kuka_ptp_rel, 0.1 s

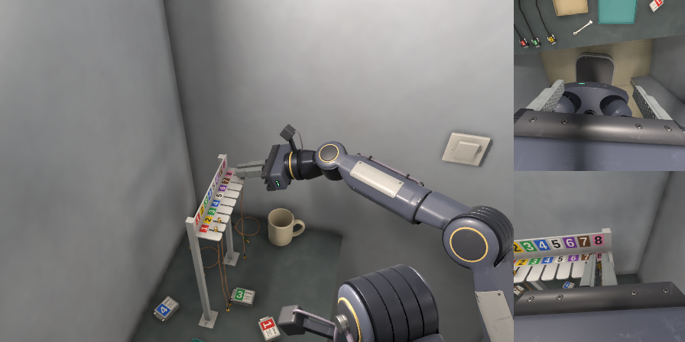R joints 23 39 4 48 39 34 -67, 757 -438 1180, 92 18 -34, 19 -98 0, 7. L joints -49 31 0 51 -14 113 45, 377 -29 1281, 0 0 -100, 0 -100 0, 110. Torso joints 514. Camera 393 193 1859, 33 -65 -68, -89 -45 -1

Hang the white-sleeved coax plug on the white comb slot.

R: PTP_REL {A1 0.84, A2 -1.26, A3 0.75, A4 2.11, A5 0.63, A6 -0.50, A7 -1.20}
R: GRIP(0.0)
